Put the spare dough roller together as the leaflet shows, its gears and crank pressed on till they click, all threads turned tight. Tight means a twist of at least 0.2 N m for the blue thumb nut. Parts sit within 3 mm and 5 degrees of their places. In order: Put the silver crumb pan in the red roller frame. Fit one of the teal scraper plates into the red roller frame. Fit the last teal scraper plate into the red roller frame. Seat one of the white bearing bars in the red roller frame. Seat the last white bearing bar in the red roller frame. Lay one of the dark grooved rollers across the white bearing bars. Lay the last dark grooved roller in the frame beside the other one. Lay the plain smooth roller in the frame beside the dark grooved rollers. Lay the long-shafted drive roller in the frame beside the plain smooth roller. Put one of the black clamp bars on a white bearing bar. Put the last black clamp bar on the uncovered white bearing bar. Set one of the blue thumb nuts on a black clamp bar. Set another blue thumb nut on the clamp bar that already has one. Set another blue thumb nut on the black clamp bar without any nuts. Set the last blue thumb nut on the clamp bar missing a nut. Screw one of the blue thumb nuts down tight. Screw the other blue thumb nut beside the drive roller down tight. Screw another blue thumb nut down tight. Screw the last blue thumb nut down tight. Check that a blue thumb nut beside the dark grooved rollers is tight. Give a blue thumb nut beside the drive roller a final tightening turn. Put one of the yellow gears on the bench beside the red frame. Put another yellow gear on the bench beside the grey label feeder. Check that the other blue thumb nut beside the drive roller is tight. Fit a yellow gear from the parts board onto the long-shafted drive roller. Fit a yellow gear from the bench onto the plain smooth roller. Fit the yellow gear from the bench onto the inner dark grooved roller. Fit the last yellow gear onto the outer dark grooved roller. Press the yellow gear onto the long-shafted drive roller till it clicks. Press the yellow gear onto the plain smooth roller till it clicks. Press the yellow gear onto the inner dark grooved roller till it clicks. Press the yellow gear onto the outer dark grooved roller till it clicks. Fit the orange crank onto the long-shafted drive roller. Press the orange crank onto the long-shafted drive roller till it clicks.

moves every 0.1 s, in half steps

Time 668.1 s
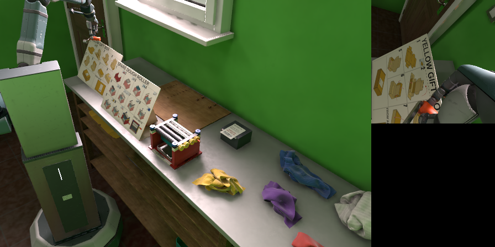C536 R361670703501595470515529594007t515531624i515561625m506544563e337588609

B488499556
R501498498 B490499545
B493499535
R501500501 B495499523
B498500512
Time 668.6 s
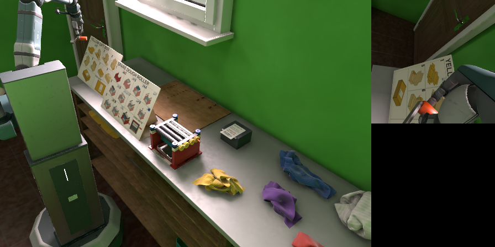C536 R344669702505596471502529596007t515531624i515561625m506544563e331588605

R503500500500502500500 B495500503
B487500500
R501500499 B475500499
B464500499
B453500498
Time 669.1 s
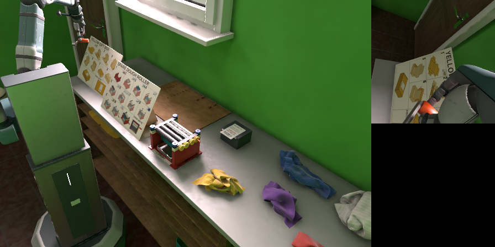C536 R349670693505595471502529596007t515531624i515561625m506544563e336588598

B445500499
B438500499
B433500499
B431500499
B431500499
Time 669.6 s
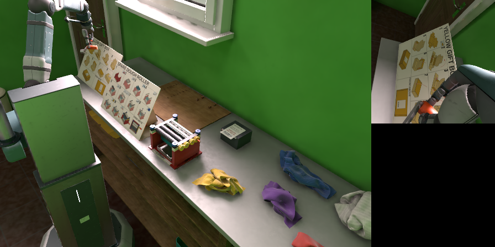C536 R369670666504596471503529596007t515531624i515561625m506544563e355588571

B434500500
B438500500
B444500500
R499500501 B453500500
B463500500
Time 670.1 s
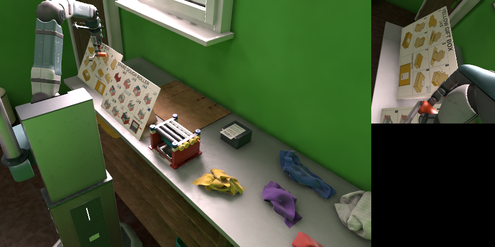C536 R385669642504596471503529596007t515531624i515561625m506544563e372588546

B474500500
B487500500
B498500497
B506500488
B511500475
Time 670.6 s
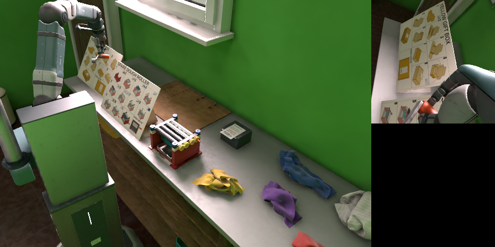C536 R391670639504596471505529596007t515531624i515561625m506544563e376588541

R503500500 B516499462
B520499450
R501500501 B524498440
B528498433
B531498427
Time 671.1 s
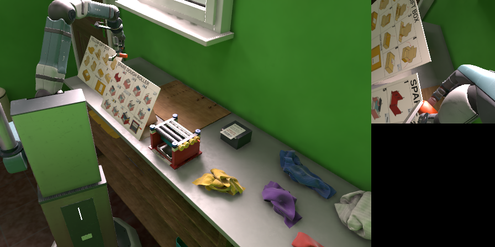C536 R416669643498596471524529592007t515531624i515561625m506544563e382588550

R502500501 B532498424
B532497419
B532497420
B531498424
B529498431
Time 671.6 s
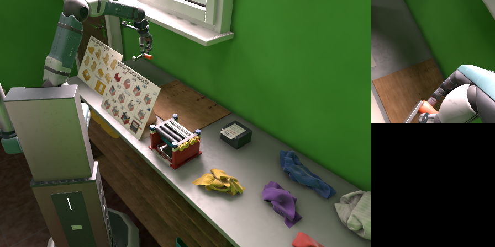C536 R451670641490595472549529582007t515531624i515561625m506544563e392588561

B526498436
B522498445
B518499457
R498498500 B513499469
B507499481
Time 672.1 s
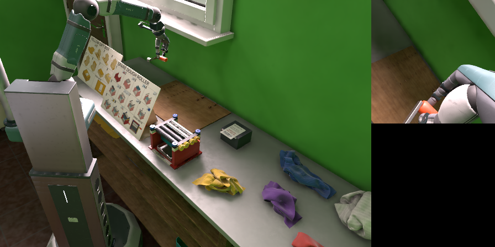C536 R471670636485595474562529573007t515531624i515561625m506544563e400588567

R498500500
hold
hold
hold
R515528506500502500500 B500500500
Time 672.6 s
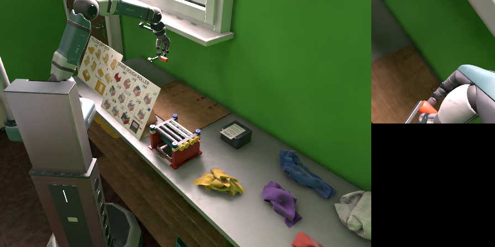C536 R471670635485596474562529573007t515531624i515561625m506544563e401588567

R531556510500504500500
R550588517500506500500
R560604518500506500500
R566616519500506500500
R566616517500506500500
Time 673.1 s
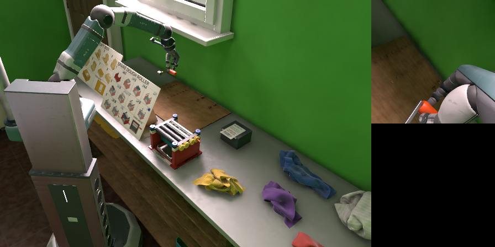C536 R485695640483595475565530569007t515531624i515561625m506544563e413600576

R568618517502508498500
R569618515502508498500
R571618513502508498500
R571618513500506500500
R569616511500506498500
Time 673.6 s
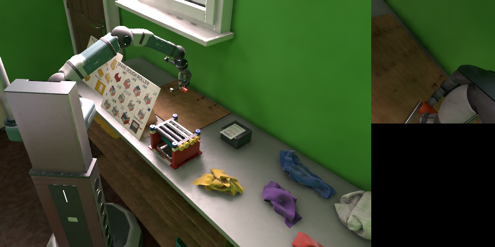C536 R502725644481595476569531565007t515531624i515561625m506544563e430625585

R565610508502506498500
R556590507502506498500
R542566505502504498500
R524536501
R508512499
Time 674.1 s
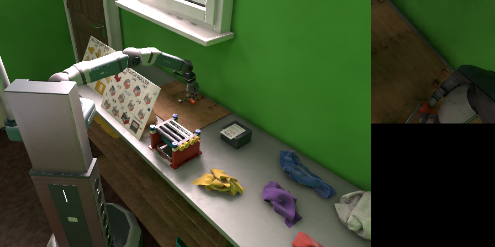C536 R513742645480595477572530563007t515531624i515561625m506544563e438651588

hold
hold
R502512502500502500500
R502524500
R500526500
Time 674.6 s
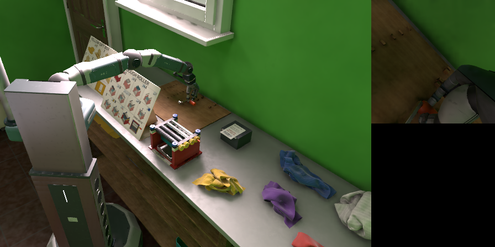C536 R513745645480596478572529562007t515531624i515561625m506544563e438653588

R500516500
hold
R500504500
hold
R500500500
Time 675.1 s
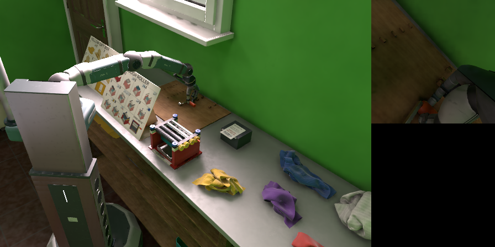C536 R513747645480596478573529562007t515531624i515561625m506544563e438655588

Rt501515496i503485495m500501500
Rt500505499i501495499m500501500
Rt500499500i500501500m500499500
Rt500497500i499503500m500499500
Rt500495500i499505500
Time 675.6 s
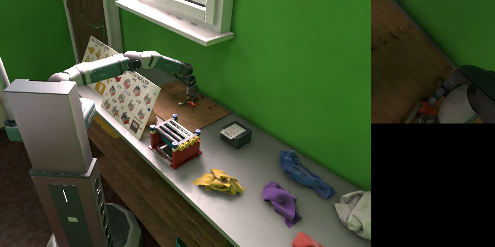C536 R513747645480596478573529562011t515528624i515564625m506544563e438655588

Rt500492500i499509500m500501504
Rt500495500i500507500m500500504
Rm500499508
Ri500503500m500500505
Rm500500506
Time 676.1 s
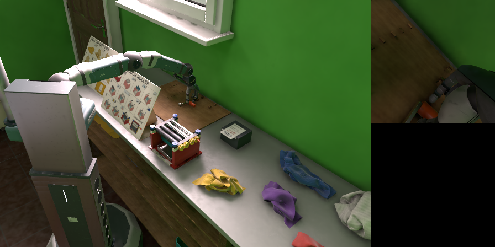C536 R513747645480596478573529562020t515522624i515570625m506543570e438655588

Rm500500502
Ri500502500m500500502
Ri500502500m500500502
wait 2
R500478500i499502501
R498454500
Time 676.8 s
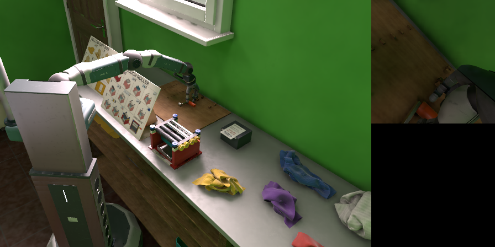C536 R513746645480596478573529562021t515522624i515572625m506543574e438654588

R484434496505500495500i500500501
R465434489510500487500i500498500
R438456480514498482500
R419490471517498478500
R429520473514498482500
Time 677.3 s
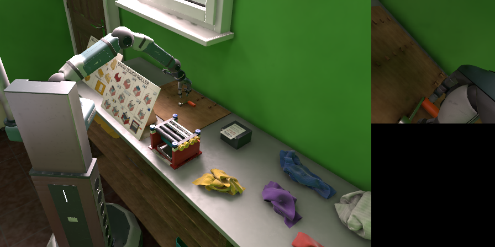C536 R503734642493599488575514565021t515522624i515572626m506543574e431625585

R456538482509498489500
R483536494
hold
R498502500500500500500
hold
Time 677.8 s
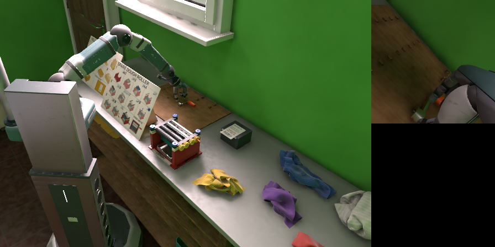C536 R497739640498600492575507566021t515522624i515572626m506543574e429623584

hold
hold
hold
R500520500
R502538502
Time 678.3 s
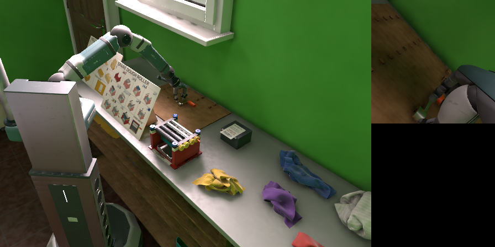C536 R497742640498600492575507566021t515522624i515572626m506543574e430624585

R502546502
R500538500
R498524498
hold
hold
Rt500504500i500494500
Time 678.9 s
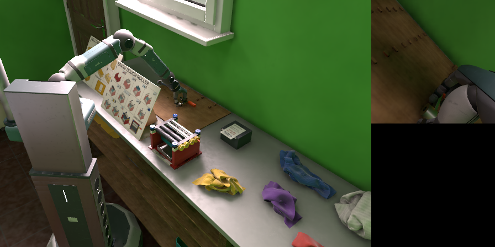C536 R497748640498600492575506566020t515522624i515571626m506543574e432629586

hold
Rt500504500i500494500
Rt500504500i501493499
Rt500504500i501492499
Rt500504500i501493500
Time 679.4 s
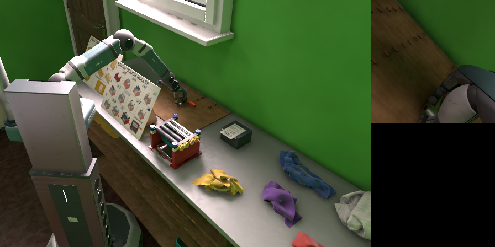C536 R497748640498600492575506566011t515528624i515564625m506543574e432629586

Rt500504500
Rt501506499i501494498
Rt502518494i503482493m500500497
Rt503529488i505472486
R498498500t503531486i505470485m500500497
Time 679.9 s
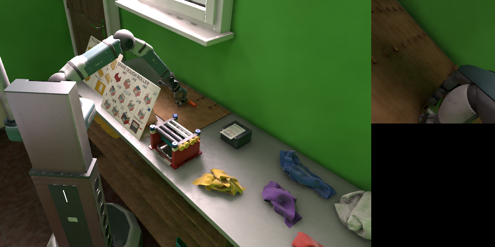C536 R497748640498600492575507566006t516531624i516561625m506544572e432629586

R498476500t503531487i505469485m500500497
R500444500i505470485m500500497
R503408494498498500500m500500497
R508386487496496499500t506532486m500500497
R518380470490494501500
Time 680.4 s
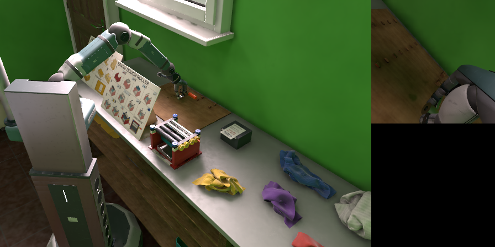C536 R498735639499600491574507567006t514531624i516560625m507544568e427618582

R527384451483490504500i506471486m500500497
R537398430477484505500
R544412413473478507500m500500497
R547428399471476508500
R546438391472476511500
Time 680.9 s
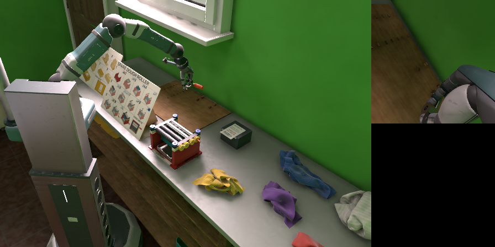C536 R505709623498596473564522573006t514531624i516560625m507544564e426608572

R545452383474478511500m500501499
R544462379478484511500
R543476372484490512500
R541486370487496510500
R537500368491504509500
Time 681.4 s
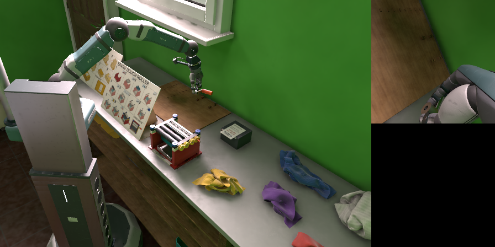C536 R517698589493589454550543575007t514531624i516560625m507545563e431608561

R533508367495510505500
R532516365496514503500
R525520366498516504500
R519524365498518504500
R513524367498518502500
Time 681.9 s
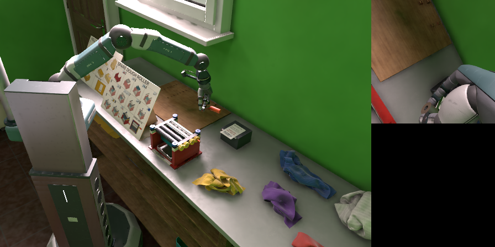C536 R524702555483587453557548567007t514531624i516560625m507545563e437611547

R507528366498518502500
R501536369498518502500
R498552379500516502500
R495564397500514502500
R495570431500510502500
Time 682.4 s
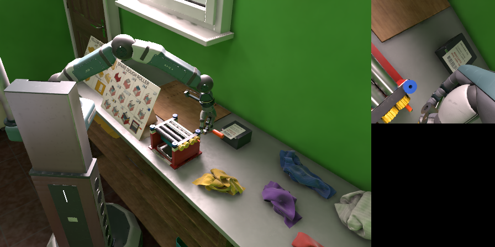C536 R524714524474586455565550557007t514531624i516560625m507545563e441617534

R496562465
R499538490t507532486
hold
hold
hold
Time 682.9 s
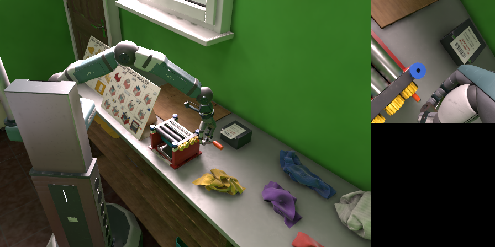C536 R524722519473585456566550556007t518531624i516560625m507545563e443621531

R498508504
R497516506t502532486
R498514504
hold
R496500503
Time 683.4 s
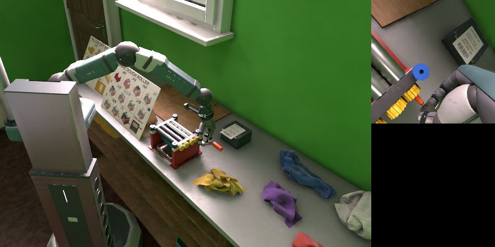C536 R523725520473586456566550556007t518531624i516560625m507545563e444622532

R493498507
R491498511
R490498513
R493500509t501532486
hold
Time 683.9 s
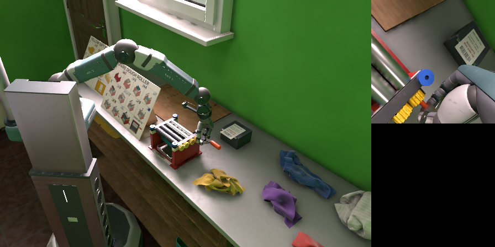C536 R521724522473586456566550556007t518531624i516560625m507545563e443620533

hold
hold
hold
R493498507
R488498513500498498500
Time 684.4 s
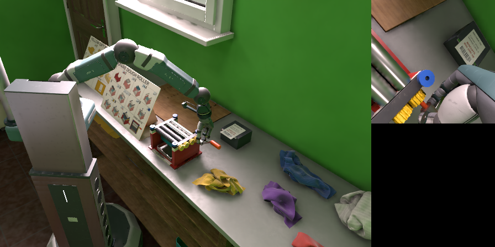C536 R521724522473586456566550556006t517531624i516560625m507545563e443619533

R490498513
R495500505500500500500
hold
hold
R504500501502510518500
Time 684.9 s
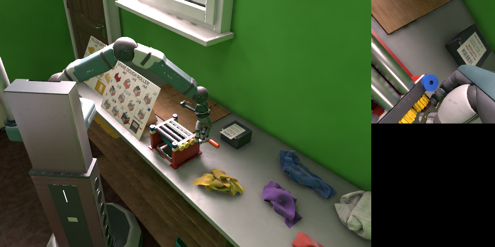C536 R520725524474586456566549557006t516531624i516560625m507545563e442618533

R508502499504518535500
R510504497504524545500
R509504495502524545500
R504502499502518533500
hold
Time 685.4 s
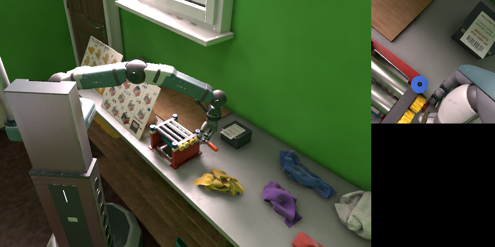C536 R520725524440573466556568547006t516531624i516560625m507545563e452643532

hold
R498498500
hold
Rt503531486
Rt501524491i504478491
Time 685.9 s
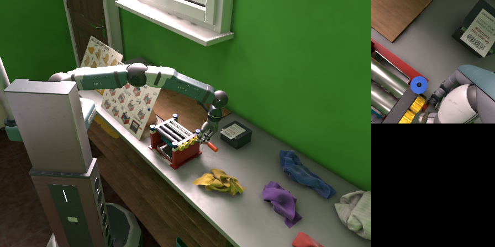C536 R520725524439572466555569547006t516531624i516560625m507545563e452644532

R502500500500500500500t500518494i503483494
R502500502t500514496i502487496
R502498502t501511497i502489497
R504496502t501510497i502491497
R503496504t501509498i501492498
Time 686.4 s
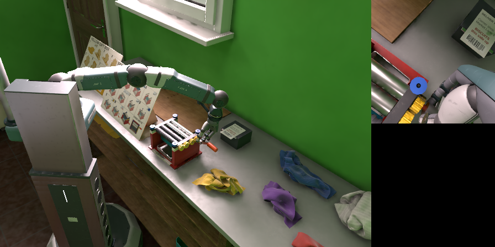C536 R520725524439572466555569547008t514530624i516561625m507545563e452645532

R503496504500498500500t501508498i501493498
R503494504t501507498i500494498
R505494505i501494498
R505496507t501506498m500500501
R505496507i501495499
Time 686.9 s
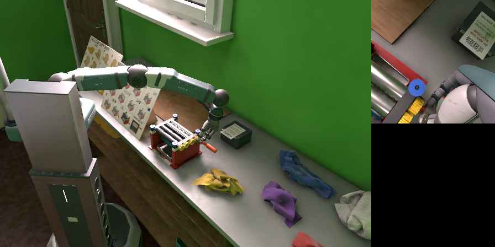C536 R521724525440572466555569548007t514531624i516560625m507545563e453646533

R503500504t501505499m500500502
hold
Ri500498499
R500502500t501504499
Rm500500501
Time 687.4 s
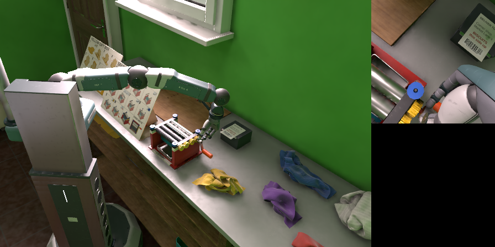C536 R522723526439572466555569547005t515531624i516557624m507545565e453648533

Rt501503499
Rt500501500
Rt500499500i500501500m500500499
Rt500497500i500503500
Rt500496500i500505500
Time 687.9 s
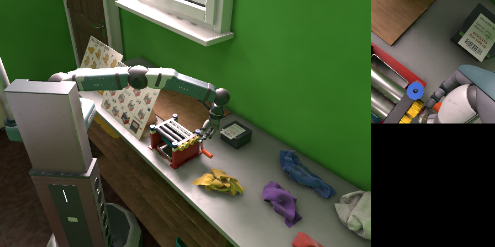C536 R522723526439572465555569547007t515530624i516557624m507545565e453648533

Rt500496500i500505500
hold
Rt500498500
Rt501500500i499503501m500500502
Ri499504501m500501504
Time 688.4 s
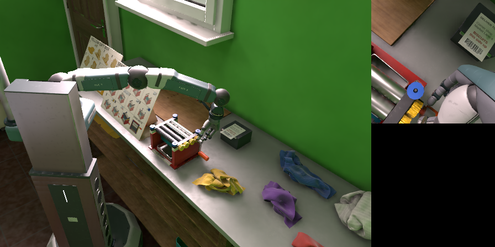C536 R522724526439572466555569547013t515526624i516563624m507545565e453648533

Rt500500501i499505501m499501504
Rm499501504
Rm500498505
hold
R507490505500498500500m500499504
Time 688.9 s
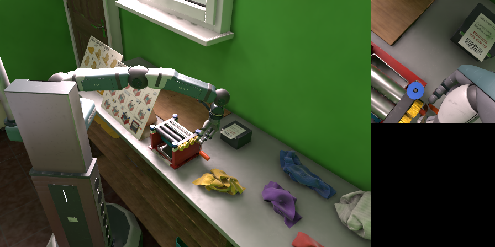C536 R522724526439572466555569547015t515526625i515568625m506544571e453648533

R519476512
R523454513499504496500
R519434507497516490500
R519418490495538479500
R523420475496560471500
